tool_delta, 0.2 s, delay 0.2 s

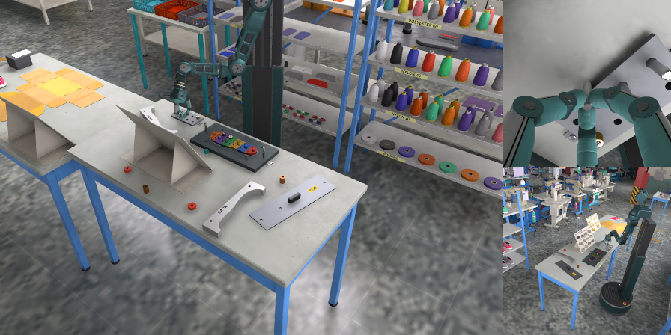R -373 1158 1902, 0 100 0, 38 0 92, 4, tips 0 -10 152, 9 5 152, -9 5 152. Base. Camera 1204, -1 62 78, 100 1 0

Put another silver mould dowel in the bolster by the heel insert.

R498500475500500499504t500516490i478488484m522487484 B500500500
